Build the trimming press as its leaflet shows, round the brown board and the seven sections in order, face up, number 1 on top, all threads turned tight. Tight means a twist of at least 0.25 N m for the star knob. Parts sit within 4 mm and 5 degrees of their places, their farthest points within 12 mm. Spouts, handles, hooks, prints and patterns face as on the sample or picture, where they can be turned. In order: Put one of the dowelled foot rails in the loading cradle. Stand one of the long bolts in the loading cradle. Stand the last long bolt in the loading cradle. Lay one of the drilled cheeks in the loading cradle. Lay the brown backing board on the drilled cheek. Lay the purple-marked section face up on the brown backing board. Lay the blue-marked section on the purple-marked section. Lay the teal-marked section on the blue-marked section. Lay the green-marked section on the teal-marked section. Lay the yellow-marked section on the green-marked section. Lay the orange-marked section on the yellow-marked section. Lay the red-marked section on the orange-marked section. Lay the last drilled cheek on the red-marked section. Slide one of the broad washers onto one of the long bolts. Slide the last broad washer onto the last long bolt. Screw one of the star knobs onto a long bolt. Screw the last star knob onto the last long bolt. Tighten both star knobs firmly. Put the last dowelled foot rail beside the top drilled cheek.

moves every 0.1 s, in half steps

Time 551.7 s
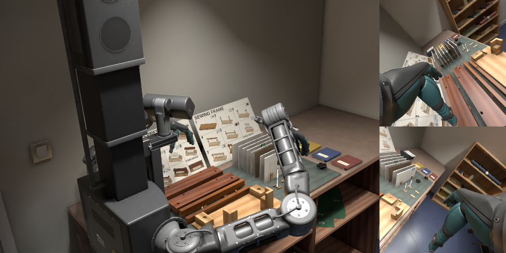C523 R581678586500600500578500562096t515488623i521606624m504606625r487607622e564674490 L477698662499600500421500439096t515512623i521394624m504394625r488393622e384702648

hold
R500498500 L500498500
R500494500e500492500 L500492500e500492500
R500486500e500484500 L500486500e500484500
R500476500e500476500 L500478500e498476500
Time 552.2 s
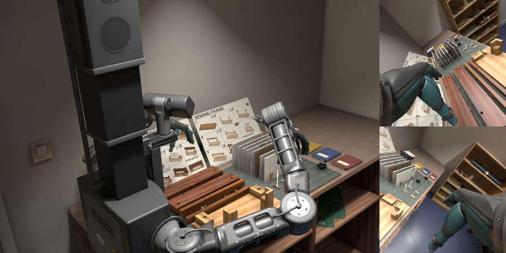C523 R581676586500600500578500562096t515488623i521606624m504606625r487607622e564672490 L477697662499600500421500439096t515512623i521394624m504394625r488393622e384700648

R500470500e500470500 L500472500e500470500
R500462500e500464500 L500462500e500464500
R500458500e500458500 L500456500e502460500
R500452500e500454502 L500450500e506456501
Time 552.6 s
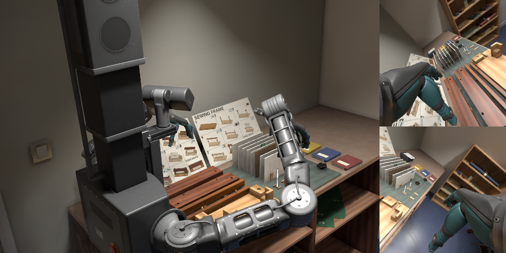C523 R581669586500600500578500562096t515488623i521606624m504606625r487607622e564665490 L477689662499600500421500439096t515512623i521394624m504394625r488393622e384693649

R500444500e498450504 L500444500e508454503
R500452500e500454502 L502452500e504456502
R500456500e500456500 L500458500e502458500
R500458500e500456500 L500458500e500456500
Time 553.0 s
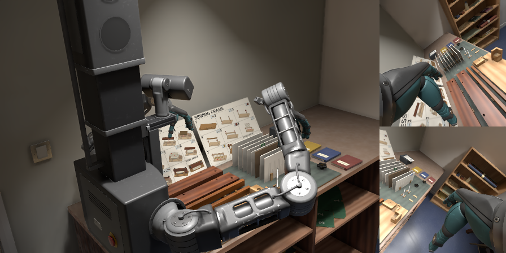C523 R581659586500600500578500562096t515488623i521606624m504606625r487607622e564656490 L477679662499600500421500439096t515512623i521394624m504394625r488393622e385685649

R500456500e500456500 L500456500e500456500
R500458502e500458500 L500456500e498456500
R500456500e500456500 L500458500e500458500
R500458500e500458500 L500458500e498458500
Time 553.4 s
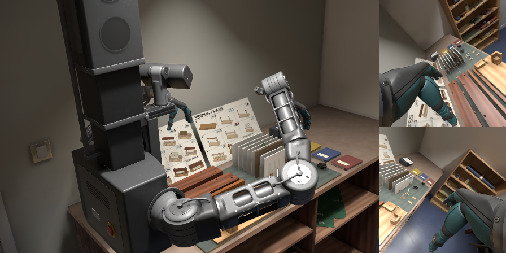C523 R581651586500600500578500562096t515488623i521606624m504606625r487607622e564647491 L477671662499600500421500439096t515512623i521394624m504394625r488393622e385675649

R500460500e500460500 L500460500e498458500
R500460500e500460500 L500460500e498460500
R500458500e500458500 L500460500e500460500
R500458500e500458500 L500460500e500460500
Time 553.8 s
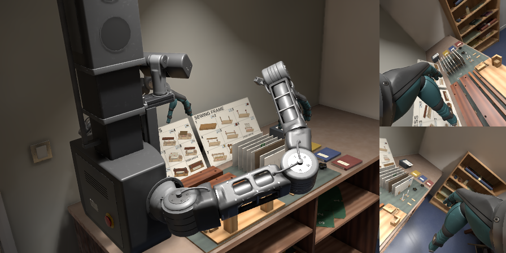C523 R581641586500600500578500562096t515488623i521606624m504606625r487607622e564638491 L477662662499600500421500439096t515512623i521394624m504394625r488393622e385667649

R500460500e500460500 L500460500e500460500
R500460500e500460500 L500458500e500460500
R500458500e500458500 L500458500e500458500
R500458500e500458500 L500458500e500458500
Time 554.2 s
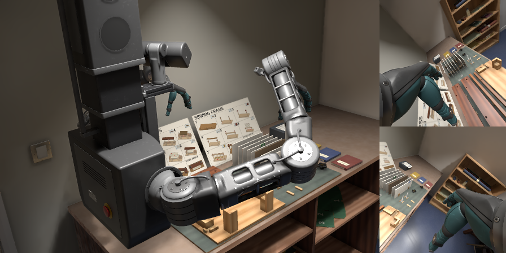C523 R581633586500600500578500562096t515488623i521606624m504606625r487607622e564630491 L477653662499600500421500439096t515512623i521394624m504394625r488393622e385659649

R500458500e500458500 L500458500e500458500
R500458500e500458500 L500458500e500458500
R500460500e500460500 L500458500e500458500
R500460500e500460500 L500460500e500460500
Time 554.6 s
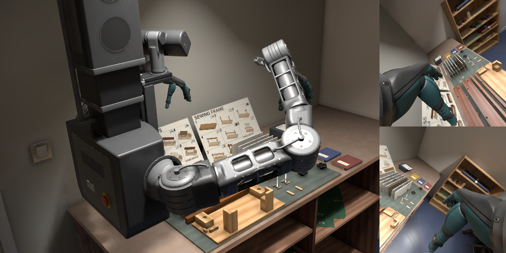C523 R581625586500600500578500562096t515488623i521606624m504606625r487607622e564621491 L477645662499600500421500439096t515512623i521394624m504394625r488393622e385650649

R500462500e500462500 L500462500e498460500
R500462500e500462500 L500464500e498462500
R500462500e500462500 L500462500e500462500
R500462500e500460500 L500460500e500462500
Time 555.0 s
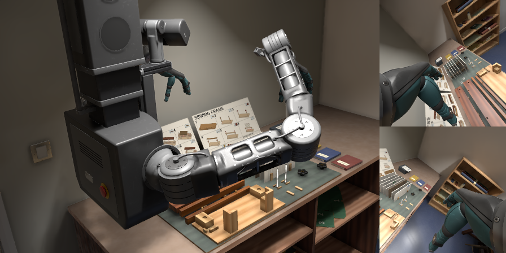C523 R581617586500600500578500562096t515488623i521606624m504606625r487607622e564613491 L477637662499600500421500439096t515512623i521394624m504394625r488393622e385642649

R500462500e500460500 L500460500e500460500
R500462500e500462500 L500464500e498462500
R500462500e500464500 L500464500e500464500
R500464500e500464500 L500464500e500464500
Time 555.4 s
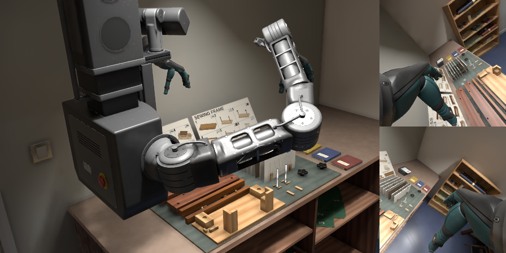C523 R581609586500600500578500562096t515488623i521606624m504606625r487607622e564606491 L477629662499600500421500439096t515512623i521394624m504394625r488393622e385634649

R500464500e500464500 L500462500e500464500
R500462500e500462500 L500462500e500462500
R500462500e500462500 L500462500e500462500
R500464500e500464500 L500464500e500462500
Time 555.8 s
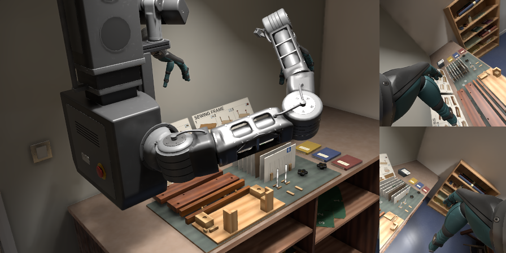C523 R581602586500600500578500562096t515488623i521606624m504606625r487607622e564598491 L477623662499600500421500439096t515512623i521394624m504394625r488393622e385627649

R500464500e500464500 L500464500e500464500
R500464500e500464500 L500464500e500464500
R500464500e500464500 L500464500e500464500
R500466500e500464500 L500466500e500464500
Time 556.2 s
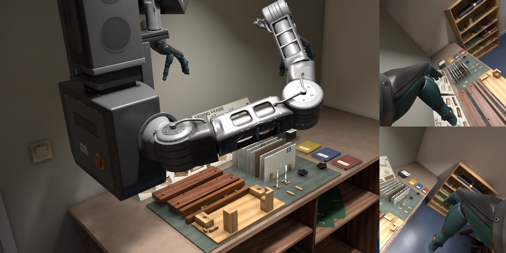C523 R581594586500600500578500562096t515488623i521606624m504606625r487607622e564591491 L477614662499600500421500439096t515512623i521394624m504394625r488393622e385619649

R500466500e500466500 L500466500e498466500
R500470500e502468498 L500470500e496466498
R500478500e502472496 L500478500e490466497
R500486500e502480496 L500486500e492476497
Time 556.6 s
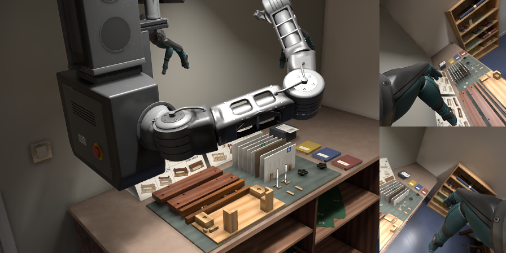C523 R581588586500600500578500562096t515488623i521606624m504606625r487607622e564584490 L477609662499600500421500439096t515512623i521394624m504394625r488393622e384612649

hold
hold
hold
hold
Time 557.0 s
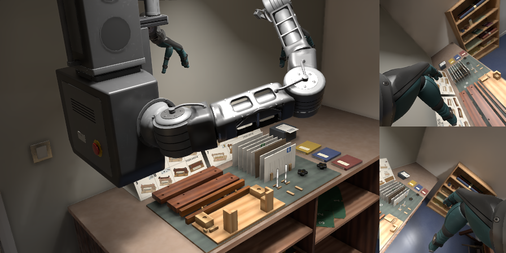C523 R581588586500600500578500562096t515488623i521606624m504606625r487607622e565583490 L477608662499600500421500439096t515512623i521394624m504394625r488393622e384611648

hold
R500498500
Rr500499500
Ri501500500m501500500r500482501
Ri502500500r501452490
Ri502500500m502500500r502438461
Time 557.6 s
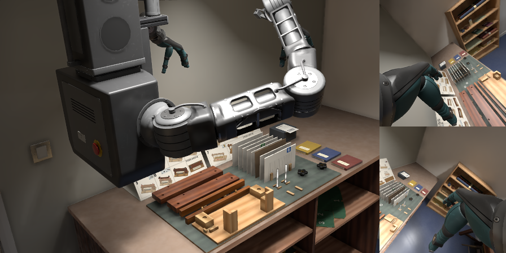C523 R581587586500600500578500562096t515488623i523605624m505606625r488569617e564583490 L477608662499600500421500439096t515512623i521394624m504394625r488393622e384611648

Rr502458450
Rr502484463
Rr501498481
Rr500500492
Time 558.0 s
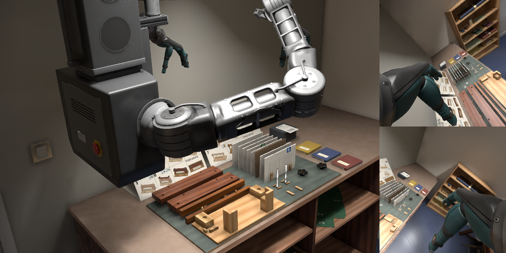C523 R581587586500600500578500562096t515488623i523606624m506606625r490540569e564583490 L477608662499600500421500439096t515512623i521394624m504394625r488393622e384611648

hold
Lr500501500
Li501500500m501500500r500518501
Li502500500r500547490
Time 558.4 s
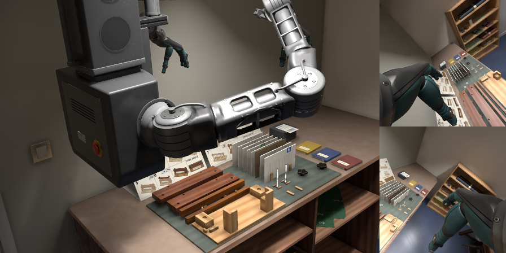C523 R581587586500600500578500562096t515488623i523606624m506606625r490540567e564583490 L477608662499600500421500439096t515512623i522395624m505394625r487406623e384611648

Li502500500m502500500r502562461
Lr503543450
Lr502516458
hold
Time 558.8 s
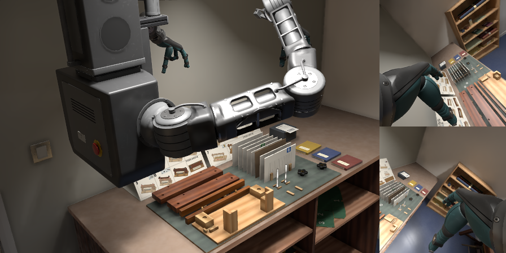C523 R581587586500600500578500562096t515488623i523606624m506606625r490540567e564583490 L477608662499600500421500439096t515512623i523394624m506394625r490460570e384611648

hold
hold
R500502500
R500506502502500502500
R500514504504500504500
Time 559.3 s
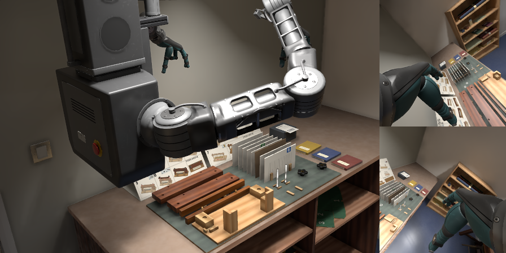C523 R581588586500600501578500562096t515488623i523606624m506606625r490540567e565583490 L477608662499600500421500439096t515512623i523394624m506394625r490460566e384611648

R499522506505500509500
R499530506507502511500
R499538508511502513500
R499546510512502517500e506526481
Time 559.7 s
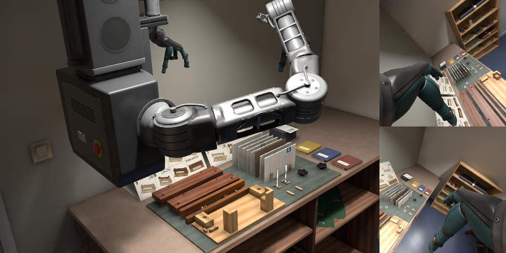C523 R580594587493600506579502561096t515488623i523606624m506606625r490540567e566588488 L477608662499600500421500439096t515512623i523394624m506394625r490460566e384611648

R497552512514504522500e506530479
R495558511515506524500e506536479
R490564513519506526500e507544477
R489570509519508530500e506546468
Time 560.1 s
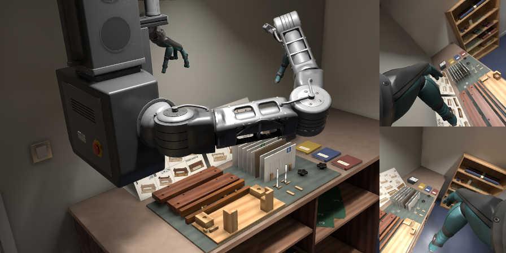C523 R579603590479597515580508560096t515488623i523606624m506606625r490540567e567595484 L477608662499600500421500439096t515512623i523394624m506394625r490460566e384611648

R485572508520510535500e504546466
R483576506522512539500e502552464 Le502500500
R480578502521514543500e499556460
R476576499523518547500e495554453
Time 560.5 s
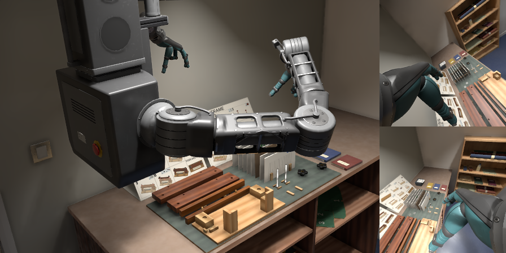C523 R574620592455583533580522555096t515488623i523606624m506606625r490540567e567605476 L477607662499600500421500439096t515512623i523394624m506394625r490460566e384611648

R474578495522520551500e492554447
R473576489522524555500e488554444
R474576485520526557500e484552442
R474574479519530561500e481548437
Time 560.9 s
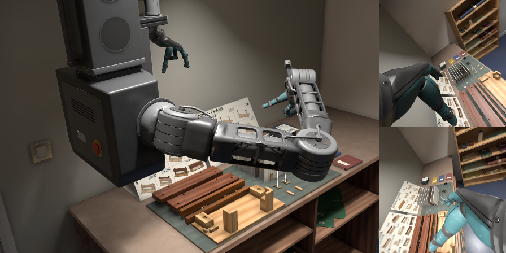C523 R568634591435555552576544547096t515488623i523606624m506606625r490540567e565616465 L477608662499600500421500439096t515512623i523394624m506394625r490460566e383611648

R475570475519532565500e477544433
R478568467519536567500
R480566462516540568500
R483566456514544570500
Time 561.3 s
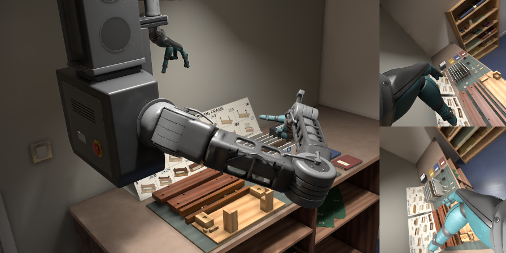C523 R564645586433521571562568539096t515488623i523606624m506606625r490540567e560625451 L477608662499600500421500439096t515512623i523394624m506394625r490460566e384611648

R485564452512546574500
R484566450510546574500
R477570451510548574500
R465572456512548574500e463518452
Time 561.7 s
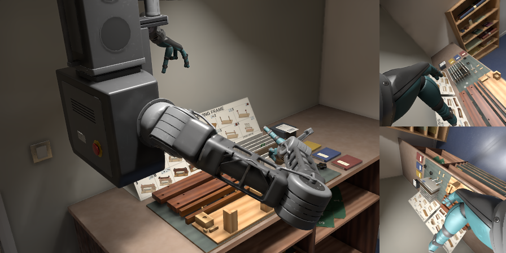C523 R561659576464482591527592529096t515488623i523606624m506606625r490540567e552628438 L477608662499600500421500439096t515512623i523394624m506394625r490460566e384611648

R446566466514546574500e462528461
R430554476518540572500
R415538484522532573500
R411524488526526573500e463546488
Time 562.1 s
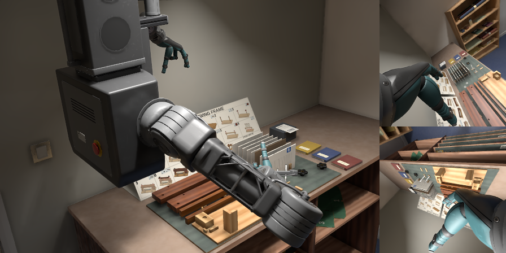C523 R551669571501464593492593536096t515488623i523606624m506606625r490540567e545634432 L477608662499600500421500439096t515512623i523394624m506394625r490460566e384611648

R407512489530522574500
R409502486533520578500
R415496482535520584500e457544491
R426498475534520588500e451544488
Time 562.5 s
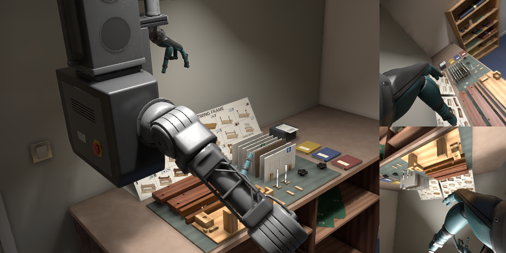C523 R534670567537456582454568557096t515488623i523606624m506606625r490540567e537644430 L477608662499600500421500439096t515512623i523394624m506394625r490460566e384611648

R439506469532520594500e447538484
R454516461531522600500e448530482
R465530454530526606500e446524480
R472546446528530610500e444520476
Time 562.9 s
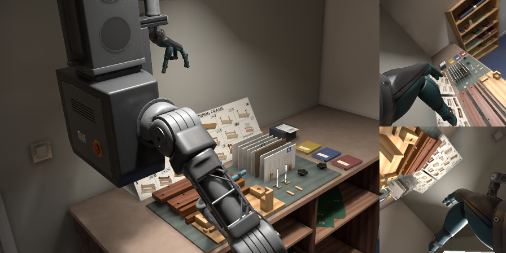C523 R524674558576484562438505578096t515488623i523606624m506606625r490540567e526651427 L477608662499600500421500439096t515512623i523394624m506394625r490460566e384611648

R475560437524536609500
R476568431522540609500
R472574424522544605500
R469574420523548599500
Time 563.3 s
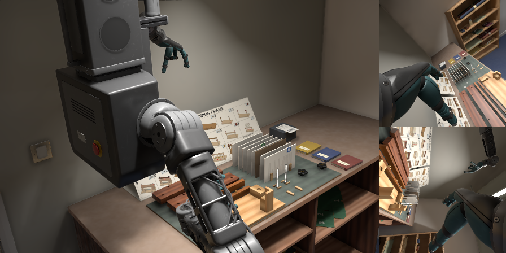C523 R520687546584532544470460586096t515488623i523606624m506606625r490540567e515652421 L477608662499600500421500439096t515512623i523394624m506394625r490460566e384611648

R461574417520552591500
R455568416519556585500
R451562414517558576500
R450554412516560568500
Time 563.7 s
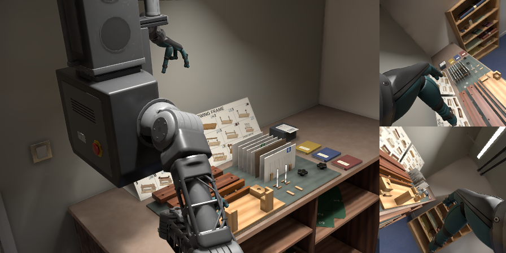C523 R509705525558579522540449576096t515488623i523606624m506606625r490540567e505651415 L477608662499600500421500439096t515512623i523394624m506394625r490460566e384611648

R447546413513560560500
R445540415512560554500e458484479
R445534415509558547500e466482482
R445528417505556541500e466482482
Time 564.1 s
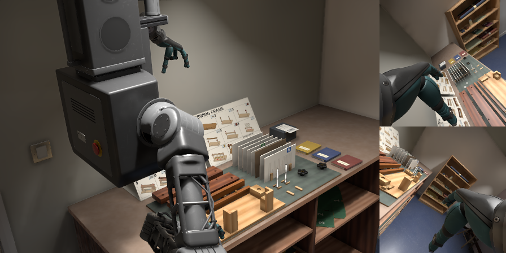C523 R497715507530595512583468545096t515488623i523606624m506606625r490540567e496647410 L477608662499600500421500439096t515512623i523394624m506394625r490460566e383611648

R446520423504554535500e464484482
R450516428503552528500e468484484
R451510432499548524500e469482486
R455506436498542520500e473482489
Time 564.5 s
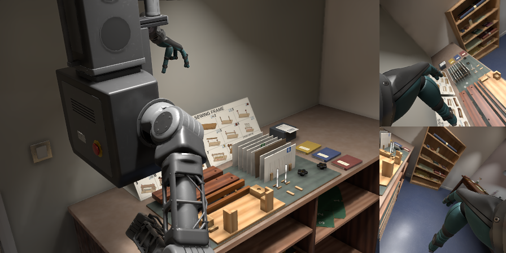C523 R486718492512599506599487510096t515488623i523606624m506606625r490540567e489644407 L477608662499600500421500439096t515512623i523394624m506394625r490460566e384611648

R458504443496538516500e477484489
R464502448497534512500e479486490
R467498456497530510500e481486492
R472498461497526508500e485488492
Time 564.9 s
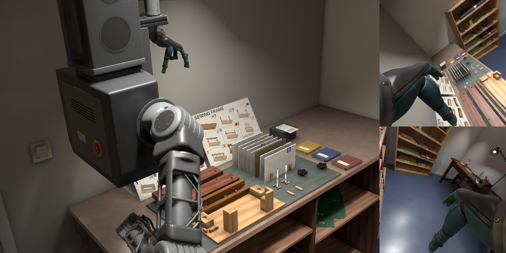C523 R478719480504600502599497486096t515488623i523606624m506606625r490540567e485640404 L477608662499600500421500439096t515512623i523394624m506394625r490460566e384611648

R477496469497522508500e489490495
R483498476497516506500
R488498485498510504500
R491500489498506502500
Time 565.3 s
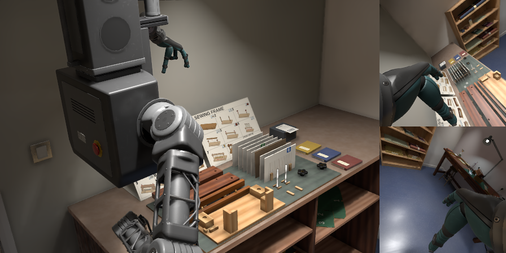C523 R474718475500600501597500474096t515488623i523606624m506606625r490540567e483638403 L477608662499600500421500439096t515512623i523394624m506394625r490460566e384611648

hold
hold
hold
Rt500510501i500486501m500489500 L499508494500518500500t500490501i500514501m500511500
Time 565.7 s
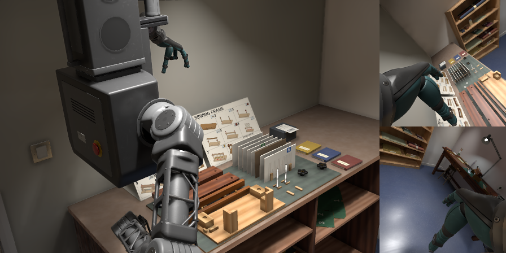C523 R473718474500600500596500473096t515488623i523605625m506606625r490540567e483638403 L477608662499600500420500439096t515512623i523395625m506394625r490460566e384611648

Rt500512501i500485501m500488500 L498524486500540500500t500488501i500515501m500512500
Rt500514501i500488500m500488500 L495560473500560500500t500486501i501512500m500512500e417456470
Rt500512500i501489500m500488500 L495592459500572500500t500488500i501511500m500512500e394414456
Rt500512500i501488500m500488500 L492614449500576498500t500487500i500512500m500512500e405384451
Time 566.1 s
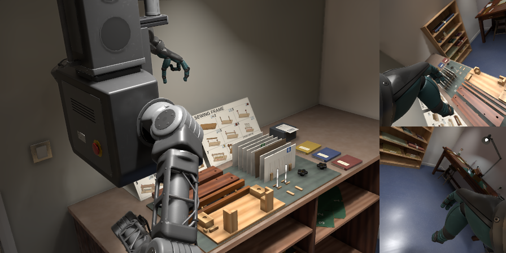C523 R473718475500600500596500473066t515506624i524585626m506588625r490540567e483638403 L476621655499600500402499479066t515494624i524415626m506412625r490460566e370603643

Rt500512500i500488500m500488500 L492624445500578498500t500488500i500512500m500512500e446412466
Rt500511500i500488500m500488500 L490628443500576498500t500489500i500512500m500512500e481462486
Rt500510500i500488500m500488500 L493630441500576498500t500490500i500512500m500512500e506512501
Rt500509500i500495500m500488500 L491630441500576500500t500491500i500505500m500512500
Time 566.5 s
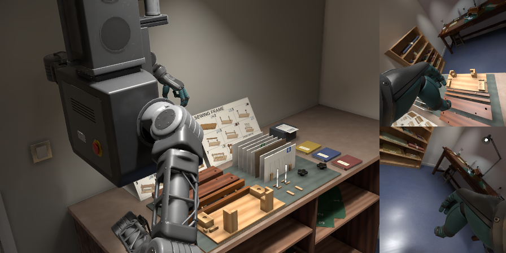C523 R473718474500600500596500473040t515518625i524572626m506575625r490540567e483638403 L475644645500600501403500525040t515482625i524428626m506425625r490460566e364594639

Rt500510500i500495500m500495500 L489632440500578502500t500490500i500506500m500505500
R500498500t500503500m500495500 L491628439500578500500t500497500m500505500
Rt500504500 L491628437500580500500t500496500
Rt501507498i499495499m500495498r500500499 L491628439500580500500t500496499i500503499m500503499
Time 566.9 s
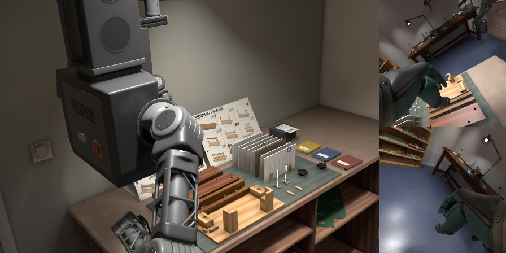C523 R473718475500600500596500473026t515526625i524567626m506566625r490540567e483638403 L472673631500600500436500577025t515474625i524434626m506434625r490460566e370614642

Rt500502500i500499500m500499500 L490628443500582500500t501487497i499506498m500506498r500500497
Rm500501500 L492626449500578500500t500499500i500499500m501500500r500500499
Ri500502500 L495616459500570500500m500499501r500500501
L497592475502552500500
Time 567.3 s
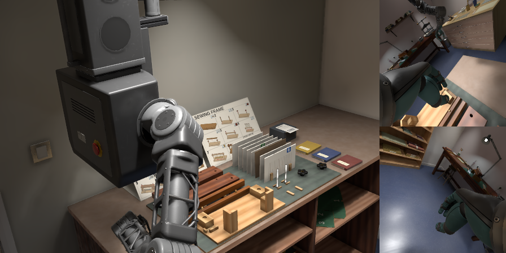C523 R473718475500600500596500473024t515527625i524566625m506566625r490540566e483638403 L471698621501600499483501599021t515471624i524434625m506435625r490460566e382635639

L497566488502534502500r500500501
L498534498502516500500
L500512500
R500500500 L500500502500500500500
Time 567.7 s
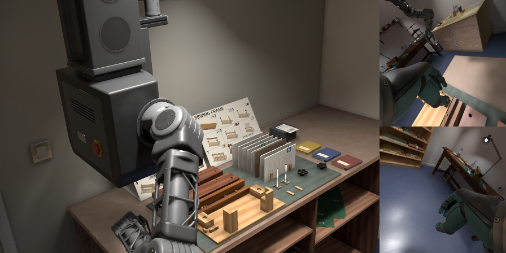C523 R473718475500600500596500473024t515527625i523566625m506567625r490540566e483638403 L471704620501600500494500600022t515472624i524434625m506435625r490460566e386640638

hold
hold
hold
B501500503
B504500508
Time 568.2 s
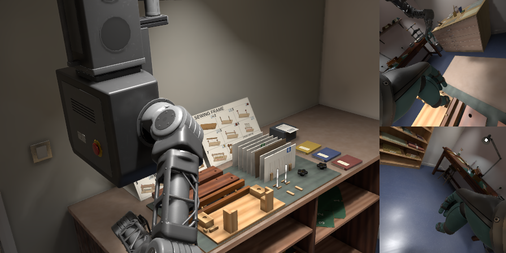C523 R473718475500600500596500473024t515527625i523566625m506567625r490540566e483638403 L470704621500600499493501600022t515472624i524434625m506435625r490460566e386641638

B507500515
B510500522
B512500528
B515499534
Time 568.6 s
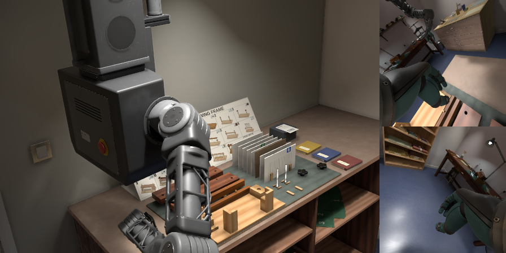C523 R478718479500600500598500479024t515527625i523566625m506567625r490540566e492638408 L467704624500600499488501599022t515472624i524434625m506435625r490460566e382640637

B519498540
B523498545
B526497551
B529496556
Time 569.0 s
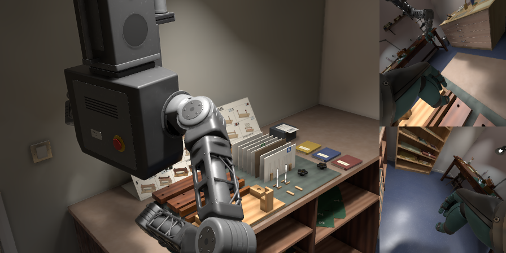C523 R490718489500600500600500491024t515527625i523566625m506567625r490540566e513638421 L461704632500600499475501597022t515472624i524434625m506435625r490460566e375640634

B532494561
B536491566
B539489571
B542486575
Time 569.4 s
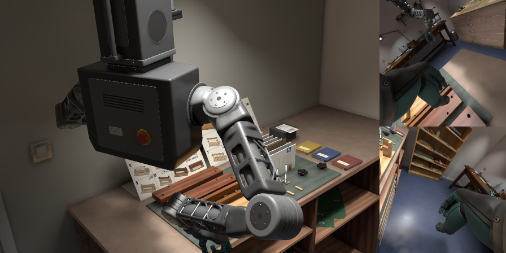C523 R508718506500600500600500509024t515527625i523566625m506567625r490540566e542638443 L453704641501600499458501591022t515472624i524434625m506435625r490460566e368640627

B544483578
B547479581
B548475583
B549470586
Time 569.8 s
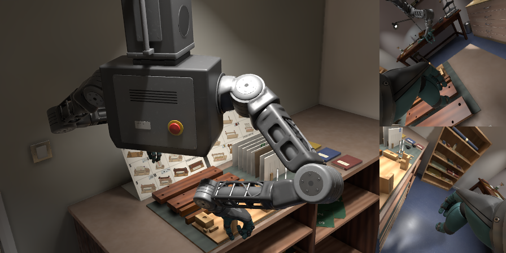C523 R529718530500600500595500532024t515527625i523566625m506567625r490540566e577638476 L445704649501600500439501579022t515472624i524434625m506435625r490460566e365640616

B549466588
B548462590
B546459591
B544456591
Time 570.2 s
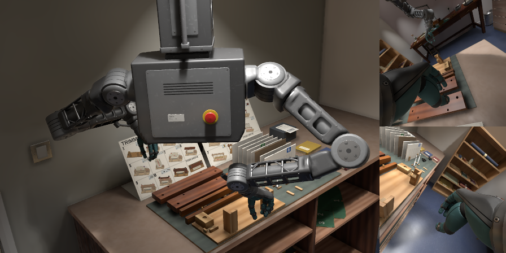C523 R551718558500600500584500554024t515527625i523566625m506567625r490540566e611638519 L440704653501600500421501561022t515472624i524434625m506435625r490460566e371640601

L500500500 B541452591
B538450591
B534449591
B530448589
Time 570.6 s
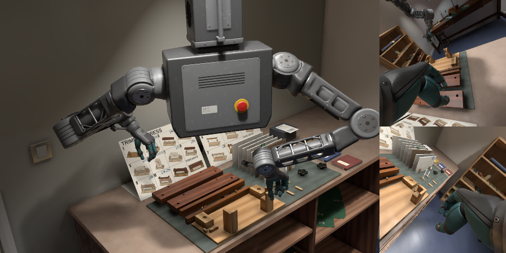C523 R570718588500600500567500574024t515527625i523566625m506567625r490540566e638638565 L438704651501600500408501538022t515472624i524434625m506435625r490460566e385640583

B525448587
B521449585
B517451583
B513453580
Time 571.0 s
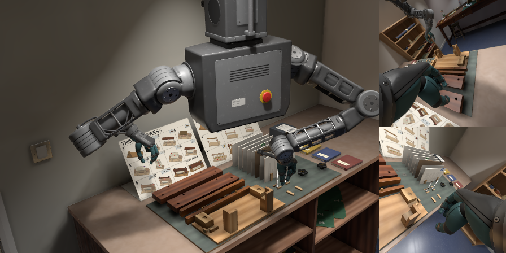C523 R584718615500600500547500588024t515527625i523566625m506567625r490540566e655638609 L441704643501600500401501515022t515472624i524434625m506435625r490460566e405640565

B509455576
B506459573
B504462569
B502466564
